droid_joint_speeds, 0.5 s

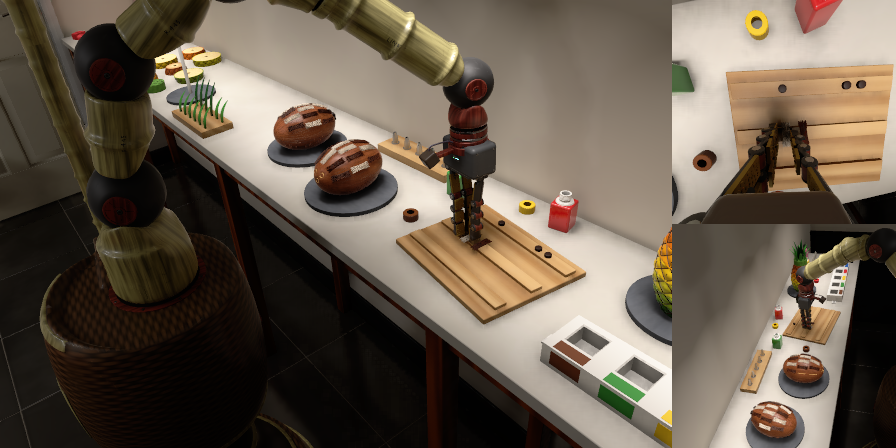R joints 19 13 35 81 -4 50 -17, 595 -211 892, 0 -6 -100, 0 -100 6, 19. Torso joints 129. Base. Camera 48 -921 1510, 30 77 -55, 90 -43 -11

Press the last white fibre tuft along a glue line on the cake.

[0.00, 0.00, 0.00, 0.00, 0.00, 0.00, 0.00, 0.93, 0.000, 0.000, 0.000, 0.000]
